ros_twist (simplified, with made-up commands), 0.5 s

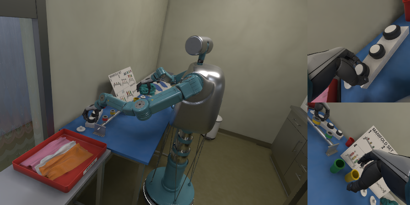R 433 -114 168, 5 1 -100, 98 17 5, 75, tips 15 2 124, 21 92 125, 4 92 125. L 631 311 44, 2 0 -100, -100 -8 -2, 44, tips 15 -15 124, 21 -76 126, 3 -71 125. Base. Camera 3 1214 724, 22 -88 -41, -93 -31 17

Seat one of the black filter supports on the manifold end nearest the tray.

right_twist: {linear: {x: 0.000, y: 0.000, z: 0.000}, angular: {x: 0.00, y: 0.00, z: 0.00}}
right_gripper: {position: 0.075}
right_thumb: {thumb_x: 0.000, thumb_y: 0.000, thumb_z: 0.000}
right_index: {index_x: 0.000, index_y: 0.000, index_z: 0.000}
right_middle: {middle_x: 0.000, middle_y: 0.000, middle_z: 0.000}
left_twist: {linear: {x: 0.000, y: 0.000, z: 0.012}, angular: {x: 0.00, y: 0.00, z: 0.01}}
left_gripper: {position: 0.027}
left_thumb: {thumb_x: 0.000, thumb_y: 0.000, thumb_z: 0.000}
left_index: {index_x: 0.000, index_y: 0.000, index_z: 0.000}
left_middle: {middle_x: 0.000, middle_y: 0.000, middle_z: 0.000}
cmd_vel: {linear: {x: 0.000, y: 0.000}, angular: {z: 0.000}}
